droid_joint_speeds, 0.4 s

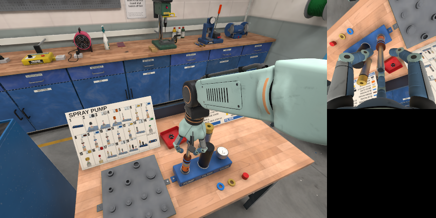R joints -17 7 104 -3 58 -33, 412 126 202, 1 1 -100, 63 78 1, 43, tips 0 -30 146, 25 14 147, -25 15 146. Torso joints 200. Base. Camera 62 213 669, 78 2 -62, 3 -100 0

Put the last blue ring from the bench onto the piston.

[0.05, -0.21, -0.25, 0.02, 0.45, -0.08, 0.69, 0.000, 0.000, 0.000, 0.000, 0.000, 0.000, 0.000, 0.000, 0.000, 0.000, 0.000, 0.000, 0.000]
